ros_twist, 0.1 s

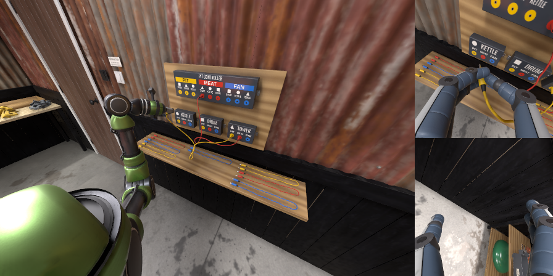R 383 -244 738, 85 -24 -47, 23 -63 74, 126, tips 0 -75 146, 12 74 147, -12 74 147. L 579 509 1234, 82 23 -52, 33 -94 12, 0, tips 0 9 144, 12 0 143, -12 -11 148. Base. Head 27 34. Camera 110 43 1515, 73 38 -57, 46 -89 0

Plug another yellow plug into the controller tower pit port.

right_twist: {linear: {x: 0.000, y: 0.000, z: 0.000}, angular: {x: 0.00, y: 0.00, z: 0.00}}
right_gripper: {position: 0.126}
right_thumb: {thumb_x: 0.000, thumb_y: 0.000, thumb_z: 0.000}
right_index: {index_x: 0.000, index_y: 0.000, index_z: 0.000}
right_middle: {middle_x: 0.000, middle_y: 0.000, middle_z: 0.000}
left_twist: {linear: {x: 0.103, y: 0.019, z: 0.078}, angular: {x: -0.12, y: -0.08, z: -0.58}}
left_gripper: {position: 0.000}
left_thumb: {thumb_x: 0.000, thumb_y: 0.000, thumb_z: 0.000}
left_index: {index_x: 0.000, index_y: 0.000, index_z: 0.000}
left_middle: {middle_x: 0.000, middle_y: 0.000, middle_z: 0.000}
cmd_vel: {linear: {x: 0.000, y: 0.000}, angular: {z: 0.00}}
head: {pan: 0.00, tilt: 0.00}
